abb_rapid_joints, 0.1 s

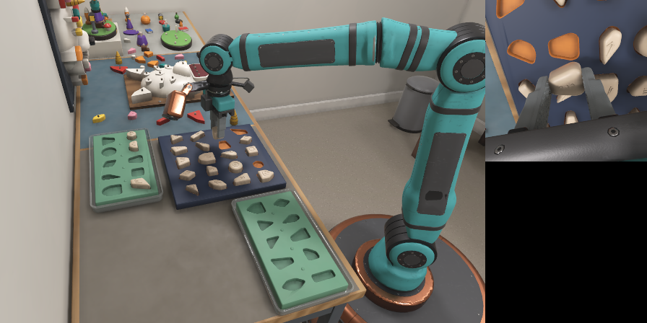R joints 32 4 100 0 77 -41, 595 -334 83, 0 0 -100, -16 99 0, 35. Base. Camera 824 493 673, -27 -72 -64, -95 31 6
MoveAbsJ [32.0,3.7,99.5,0.2,76.6,-41.3], vmax, fine, tool0;
g_MoveTo 35.3;
Set_base [0.0,0.0,0.0];

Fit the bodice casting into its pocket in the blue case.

MoveAbsJ [33.2,2.2,102.0,0.0,75.7,-34.6], vmax, fine, tool0;
g_MoveTo 25.8;
Set_base [0.1,0.0,0.0];
